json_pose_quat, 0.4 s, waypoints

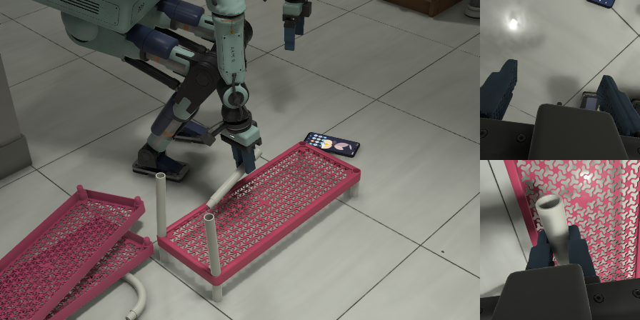R 302 -232 185, 9 8 -99, 89 -46 4, 21. L 294 265 296, 0 0 -100, 0 -100 0, 94. Camera 756 -1550 1222, -27 76 -59, 95 32 -3
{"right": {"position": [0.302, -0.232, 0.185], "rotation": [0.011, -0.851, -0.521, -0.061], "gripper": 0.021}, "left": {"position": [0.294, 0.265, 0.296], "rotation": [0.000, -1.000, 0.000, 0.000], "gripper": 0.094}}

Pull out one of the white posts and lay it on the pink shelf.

{"right": {"position": [0.282, -0.284, 0.136], "rotation": [-0.052, -0.848, -0.524, 0.062], "gripper": 0.000}}
